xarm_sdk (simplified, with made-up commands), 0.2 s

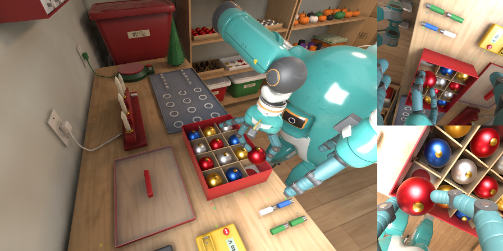R 395 96 125, 8 -7 -99, 59 -80 11, 94, tips 0 -61 145, 12 -3 138, -12 103 128. L 370 252 221, 9 -24 -97, 95 33 1, 126, tips 0 75 145, 12 -74 147, -12 -74 147. Base. Camera 655 364 534, -20 -70 -69, -95 30 -4
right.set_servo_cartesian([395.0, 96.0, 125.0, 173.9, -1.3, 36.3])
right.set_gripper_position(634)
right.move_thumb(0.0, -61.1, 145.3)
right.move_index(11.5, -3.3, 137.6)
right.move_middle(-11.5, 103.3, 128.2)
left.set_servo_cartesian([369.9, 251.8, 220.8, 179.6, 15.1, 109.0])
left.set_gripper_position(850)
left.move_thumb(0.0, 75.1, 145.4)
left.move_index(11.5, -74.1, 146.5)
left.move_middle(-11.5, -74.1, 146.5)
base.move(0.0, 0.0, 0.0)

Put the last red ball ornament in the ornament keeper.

right.set_servo_cartesian([395.0, 95.9, 123.9, 174.3, -1.4, 36.2])
right.set_gripper_position(536)
right.move_thumb(0.0, -52.7, 146.5)
right.move_index(11.5, -10.9, 132.8)
right.move_middle(-11.5, 103.7, 127.5)
left.set_servo_cartesian([369.8, 251.3, 220.9, 179.6, 15.1, 109.0])
